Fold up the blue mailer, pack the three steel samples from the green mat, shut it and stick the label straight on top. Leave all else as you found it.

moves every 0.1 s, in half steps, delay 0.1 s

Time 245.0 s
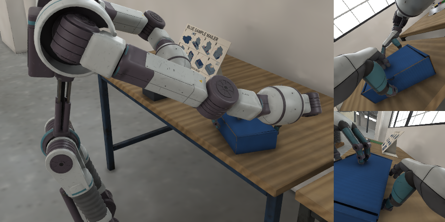C528 R604720637469593518484476596100t521498653i530618655m506618654e536646553 L559713634534594508409535478078t521491653i530393654m506392654e476635726

R532430462t500509500i500492500m500491500 L488418497t500509500i500491500m499493500e504458518
R534410448499500498500t500510500i500490500m500490500 L489388496t500510500i500490500m500488500e504444520
R521422443498500496500t500511500i500490500m500490500 L491398495500500500500t500511500i500490500m500487500e505448515
R503444436493498490500t500511500i500490500m500489500 L496440500t500511499i500493501m500488500e504470509
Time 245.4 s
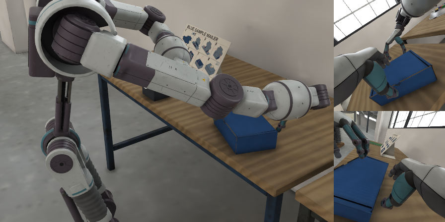C528 R610708630470594518483476596082t521507653i530610655m506609654e539641545 L557699633534594508409535478095t521500654i530384655m506385654e477628729

R487456429490498482500t500511500i500490500m500489500 L500476500t501510498i500493500m500489500
R466474421486498478500t500510500i500489500m500489500 Li500493499
R450484415484498474500t500509500i500489500m500489500
R440490413485496471500t500508500i500495500m500495500e463492355 Lt500501500
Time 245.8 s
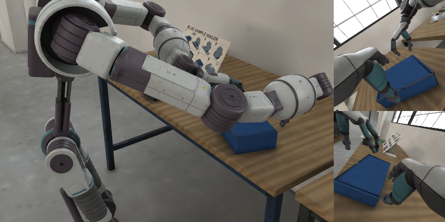C528 R608698615481598511480486597055t521521653i530596655m506595654e538641520 L557691633533594508409534478119t522513652i530373654m506371655e477624730

R439492415485496471500t500502500i500495500m500496500
R458496444490496482500t500502500
R482500479t501500500i500498500m500499500
R500504500t501508499i500495499m500497500
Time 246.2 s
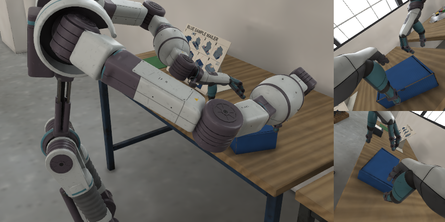C528 R597696598501600500476500597041t521526653i530588655m506588654e530639494 L556691633534594508409535478119t521514652i530372654m506370654e477624730

Rt500502500i500499500m500499500
Rt500504500i500496500m500499500
R500500500500500500500t499498500i500502500m500501500
hold
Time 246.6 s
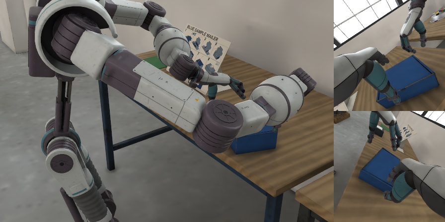C528 R597697599500600500476500597035t522530653i530586655m506586654e530639494 L557691633533594508409534478119t521514652i530372654m506370654e477624730

Ri500502500 L497498499
L499498498
hold
R500500500
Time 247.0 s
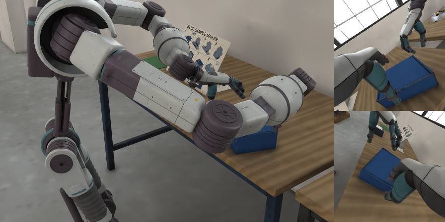C528 R597697598500600500476500597038t521529653i530587654m506587654e530639494 L556691633534594508409534478119t521514652i530372654m506370654e477624730

hold
hold
Li498499499m500512500
Li495499499m500541491
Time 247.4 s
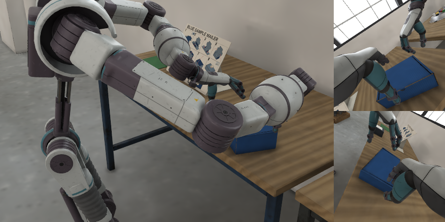C528 R597697598500600500476500597038t521529653i530587654m506587654e530639494 L556691633534594508409534478119t521514652i530372654m506370654e477624730

Li493498499m501566465
Li494496498m502556445
Lm501530456
Lm500509476
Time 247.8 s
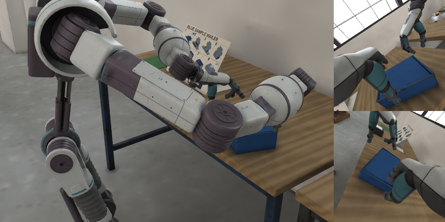C528 R597697598500600500476500597038t521529653i530587654m506587654e530639494 L556691633533594508409534478088t521513652i523372653m507437619e477624730

Lm501502491
Lm501500495
hold
Lm500500499
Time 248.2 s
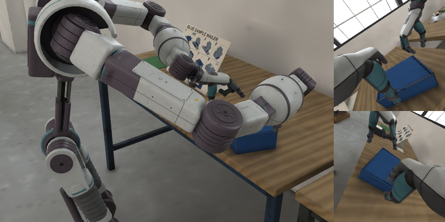C528 R597697598500600500476500597038t521529653i530587654m506587654e530639494 L556691633534594508409534478085t521514652i522370653m509445594e477624730

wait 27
L474500520508492499500i500507502
L450498539514486498500t500496501i500510502e491504508
L436498549519482498500t500493501i500512501e489504509
L437498551521480498500t500491501i500511500e489506505
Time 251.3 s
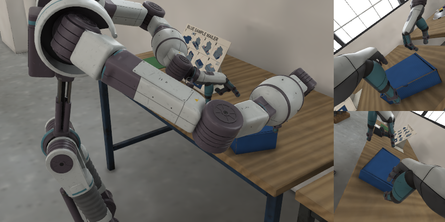C528 R597697598500600500476500597038t521529653i530587654m506587654e530639494 L551691637534593514410536475081t522513652i522377654m508445593e476625731

L439498550521480498500t500490500i500510500e490508502
L438500549521480498500t500490500i500510500e491512504
L438502549521480498500t500490500i500510500e493514503
L442500547521482498500t500490500i500510500e490516502
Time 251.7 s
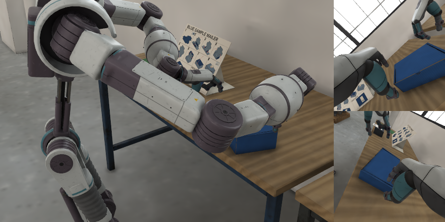C528 R597697598500600500476500597038t521529653i530587654m506587654e530639494 L538690648533589531415542469061t522500653i522391655m508445593e473626732

L460498533515486500500t500489500i500511500e481530502
L476500519509492500500t500489500i500511500e470546502
L486502513506494499500t500489500i501511500e461556501
L488502507t500490500i501511500e446574497
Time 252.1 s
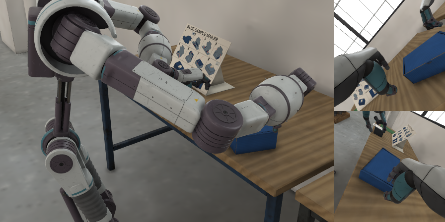C528 R597697598500600500476500597038t521529653i530587654m506587654e530639494 L529689655530585542418546466041t522487653i522405655m508445593e469632733

L488500503504498498500t500490500i501510500e429596492
L485502511506496499500t500490500i500505500e412606488
L485502520508494499500t500490500i500503500e424582490
L486500519t500500499i500502500e449546494
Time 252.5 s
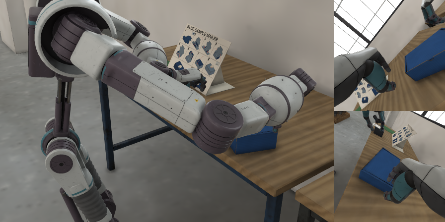C528 R597697598500600500476500597038t521529653i530587654m506587654e530639494 L527689657529584546419547465022t522474653i523417655m508445593e455650732

L489502514506496498500t500494498i501511498m500500498e468526496
L484502513506494498500t500498500i500501500m500501500e464536492
L476498519509492496500m500500501e438556483
L465504526510492498500t499498501m500500501e421568480
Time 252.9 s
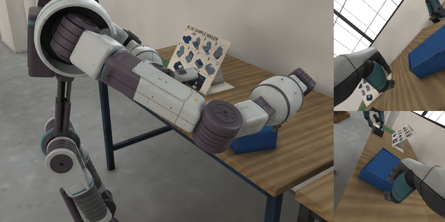C528 R598696599500600500476500597038t521529653i530587654m506587654e530639494 L524689661528582550421549464012t522468652i524423654m508446592e445659731

L463500531512490497500t500496499i500504499m500500499e421560478
L456502539514486498500t501489497i502512497m500500496e413554477
L446504545518484496500t500499500i500498500m500500501e405550478
L439510550518484496500m500500502e404538485
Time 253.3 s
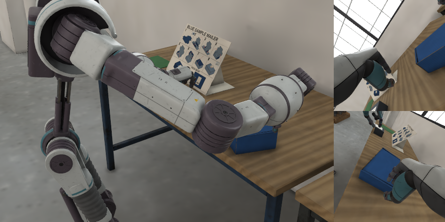C528 R597696598500600500476500597038t521529653i530587654m506587654e530639494 L516689667525578558424553462007t522463652i524425653m508446591e429671726

L439512550519484498500m500500502e411526491
L441510550518486496500e418512496
R500498500 L439514550516486497500e419504500
L440520552516486497500e412502499
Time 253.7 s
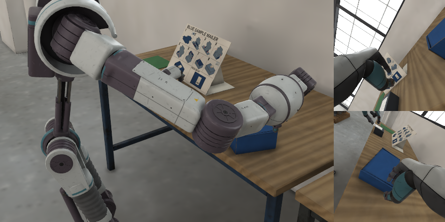C528 R598696598500600500476500597038t521529653i530587654m506587654e530639494 L503690678519569569430559460012t521465653i523419654m508446593e410677725

L442520551514488498500e408502494
L440524552514488498500e402500490
L437528551513488499500e400498487
L440524552512490497500e402492486
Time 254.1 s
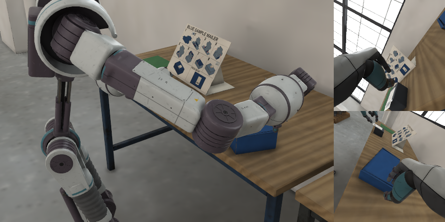C528 R597697598500600500476500597038t521529653i530587654m506587654e530639494 L490694690513562577434564460012t521465653i523419654m508446593e390677724

L440528552511490500500e403488483
L440530552511490500500e406486480
L442526551512492497500e409484476
L440530552510492498500e409484472
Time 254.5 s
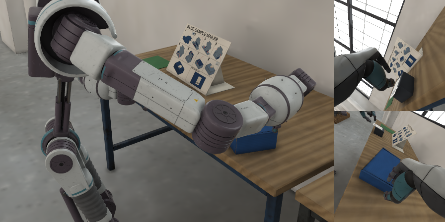C528 R597697598500600500476500597038t521529653i530587654m506587654e530639494 L477699701508556583438567460012t521465653i523419654m508446593e370674720

L441530550511490500500e417486469
L462516534e448490477
hold
hold
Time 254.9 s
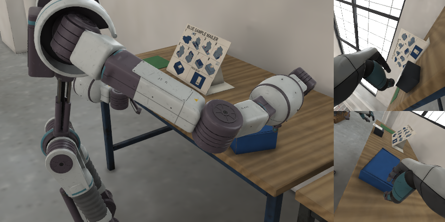C528 R597696598500600500476500597038t521529653i530587654m506587654e530639494 L466704711504550586440571462012t521465653i523419654m508446593e354671715

hold
hold
hold
L498502501
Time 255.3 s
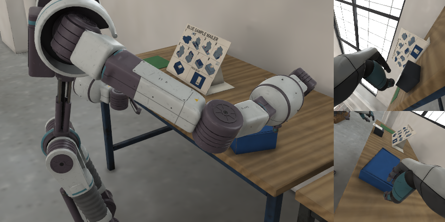C528 R597697598500600500476500597038t521529653i530587654m506587654e530639494 L466705711504550586440570462012t521465653i523419654m508446593e353671715

hold
L501502502
hold
hold
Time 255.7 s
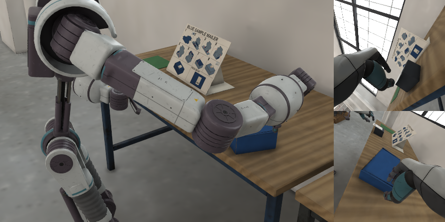C528 R597697598500600500476500597038t521529653i530587654m506587654e530639494 L466705711504550586440570462012t521465653i523419654m508446593e353671715

hold
L500520509e487506484
L498540520e476510471
L499544529e479504483
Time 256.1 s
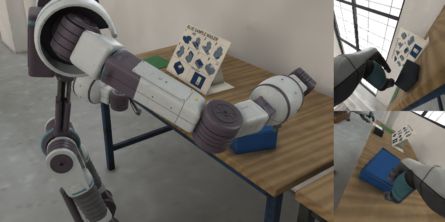C528 R597697598500600500476500597038t521529653i530587654m506587654e530639494 L466708712503550586440570461012t521465653i523419654m508446593e352672714

L500532530
L503518536
L501508539
L502500540
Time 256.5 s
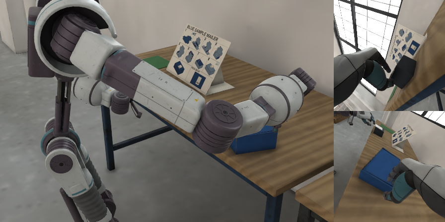C528 R597697598500600500476500597038t521529653i530587654m506587654e530639494 L466713719504550586440571462012t521465653i523419654m508446593e350671712

L502500540
L503498542
L501500539t500499500
L499498522t500496500i500503500
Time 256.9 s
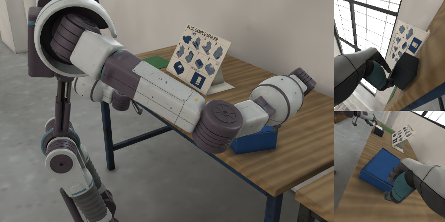C528 R597697598500600500476500597038t521529653i530587654m506587654e530639494 L467714728504550586440570461012t521465653i523419654m508446593e350667717

L496498506
L494498496t500496500i500503500e501494506
L494496496t500497500i500503500
L496498495t500497500i500503500
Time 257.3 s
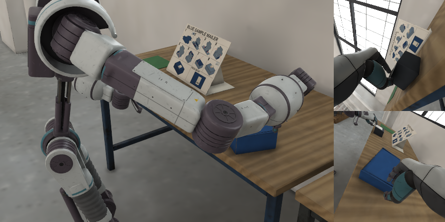C528 R597697598500600500476500597038t521529653i530587654m506587654e530639494 L466713730504550586440570462006t522460653i523422655m508446593e349665719

L497498497t500497500i501504500
L495498498t500497500i501504500
L495498498t500497500i501504500
L494498496t500497500i500504500
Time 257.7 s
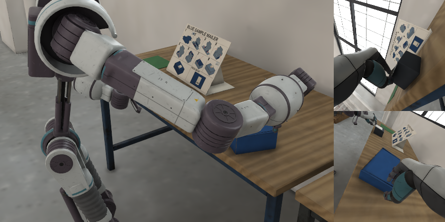C528 R597697598500600500476500597038t521529653i530587654m506587654e530639494 L465713729504550586440570461000t522457653i524427655m508446593e349664719

L496498495t500497500i500504500
Lt499497500i499499500
Lt499499499i500502499
Lt500495498i501508497m500500497
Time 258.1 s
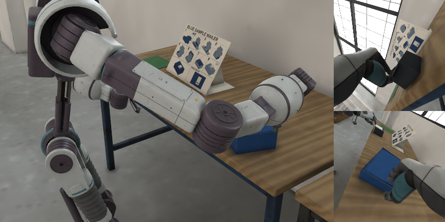C528 R597697598500600500476500597038t521529653i530587654m506587654e530639494 L464712728504550586440570462000t522454653i524428655m508446593e348664719

Li501508498m500501496
L498498501t500495499m500500496
R497500499 L497490499t500494498i501508498m500500496
R496500500 L494484496t501493498i502510497m500500496
